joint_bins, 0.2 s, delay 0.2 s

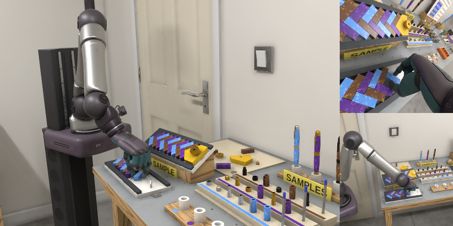R joints 19 27 -15 107 63 40 -100, 511 -162 890, 0 0 -100, 94 34 0, 10, tips 16 29 124, 16 63 126, 7 45 63, -10 43 56, -22 42 50. Torso joints 610. Base. Camera 1246 -856 1295, -64 74 -22, 76 65 -4

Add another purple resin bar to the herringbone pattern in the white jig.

126 124 126 127 123 130 134 25 128 128 128 128 128 128 128 129 130 128 128 128 128 128 130 128 128 128 128
